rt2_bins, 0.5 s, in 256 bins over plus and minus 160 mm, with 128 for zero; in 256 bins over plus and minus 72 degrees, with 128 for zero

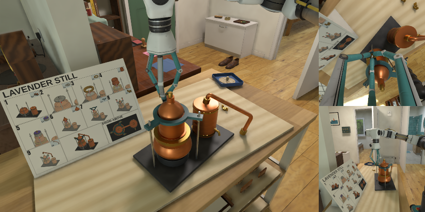R 559 -36 980, 0 0 -100, -98 -18 0, 11, tips 0 -11 198, 13 3 199, -9 6 198. Base. Camera 145 322 1329, 63 -51 -58, -66 -75 -7

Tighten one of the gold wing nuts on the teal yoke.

0 128 127 129 129 128 59 255 128 131 127 124 128 126 131 124 126 128 128 128
